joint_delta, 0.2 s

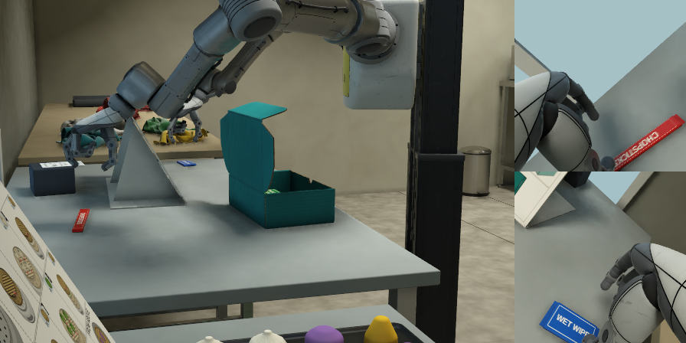R joints 86 76 -123 100 77 -7 24, 660 -415 867, 0 0 -100, 87 49 0, 42, tips 12 11 131, 16 91 132, 7 47 80, -10 44 71. L joints 78 72 -106 102 32 -41 96, 721 381 910, 10 2 -99, -98 -18 -10, 33, tips 14 -16 125, 16 -84 125, 6 -47 80, -11 -43 71. Torso joints 723. Base. Camera 190 1902 1182, 9 -98 -18, -100 -9 0

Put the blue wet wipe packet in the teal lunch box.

R500500500500501500499501t500500500i500500500m500500500r500500500 L496468496460545503488496t501497497i500503498m500500500r500500500 B500500500
